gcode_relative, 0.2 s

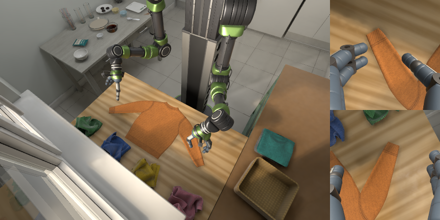R 484 -292 1008, 46 -19 -87, -39 -92 0, 126, tips 0 -75 146, 12 74 147, -12 74 147. L 503 326 959, 29 9 -95, 29 -96 -1, 52, tips 0 35 146, 12 -34 147, -12 -34 147. Base. Camera 820 407 1833, -40 -35 -85, -57 82 -7

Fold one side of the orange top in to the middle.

T2 G91 G1 X2.2 Y6.5 Z-12.5 A-0.8 B3.1 C-1.1 S42.4
T2 M100 (thumb) 0.0 -4.2 -1.2
T2 M100 (index) 0.0 3.8 -0.2
T2 M100 (middle) 0.0 3.8 -0.2
